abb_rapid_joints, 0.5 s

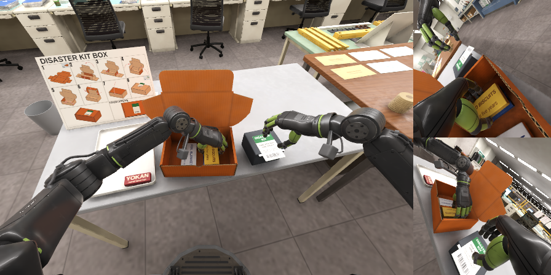R joints 22 58 -18 119 76 -58 -12, 453 -218 930, 18 19 -97, 66 70 26, 40, tips 16 19 124, 21 74 125, 4 74 125, -12 74 122, -28 77 109. L joints 51 21 -61 89 67 -64 -39, 485 -19 815, 17 0 -98, -2 100 0, 49, tips 15 -15 124, 21 -79 126, 4 -79 125, -12 -79 122, -27 -73 109. Torso joints 398. Base. Head 0 50. Camera 99 -2 1362, 64 0 -77, 0 -100 0
T_ROB_R: MoveAbsJ [21.6,58.0,-17.7,118.8,76.4,-58.4,-12.4], vmax, fine, tool0;
T_ROB_R: g_MoveTo 39.8;
T_ROB_R: Set_thumb [15.5,19.4,124.3];
T_ROB_R: Set_index [21.2,74.4,125.3];
T_ROB_R: Set_middle [4.4,74.1,125.4];
T_ROB_R: Set_ring [-12.3,74.3,121.8];
T_ROB_R: Set_little [-27.5,76.9,109.4];
T_ROB_L: MoveAbsJ [51.1,20.9,-60.9,88.6,67.4,-63.8,-39.3], vmax, fine, tool0;
T_ROB_L: g_MoveTo 48.6;
T_ROB_L: Set_thumb [14.8,-15.1,124.4];
T_ROB_L: Set_index [20.9,-78.5,125.5];
T_ROB_L: Set_middle [4.2,-78.7,125.4];
T_ROB_L: Set_ring [-12.5,-78.5,122.0];
T_ROB_L: Set_little [-27.1,-73.4,108.9];
Set_torso [397.9];
Set_base [0.0,0.0,0.0];
Set_head [0.0,50.1];

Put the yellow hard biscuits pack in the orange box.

T_ROB_R: g_MoveTo 39.7;
T_ROB_R: Set_thumb [16.1,19.0,124.0];
T_ROB_R: Set_index [22.1,74.4,125.1];
T_ROB_R: Set_middle [4.4,73.5,125.5];
T_ROB_R: Set_ring [-12.2,73.7,121.3];
T_ROB_R: Set_little [-27.5,77.0,109.4];
T_ROB_L: MoveAbsJ [51.5,21.1,-60.7,89.2,67.6,-64.4,-38.8], vmax, fine, tool0;
T_ROB_L: g_MoveTo 53.9;
T_ROB_L: Set_thumb [14.8,-11.5,124.5];
T_ROB_L: Set_index [21.0,-82.2,125.5];
T_ROB_L: Set_middle [4.1,-81.9,125.6];
T_ROB_L: Set_ring [-12.6,-82.2,121.8];
T_ROB_L: Set_little [-27.1,-76.9,108.9];
Set_base [-0.1,0.1,0.0];
Set_head [0.1,50.0];
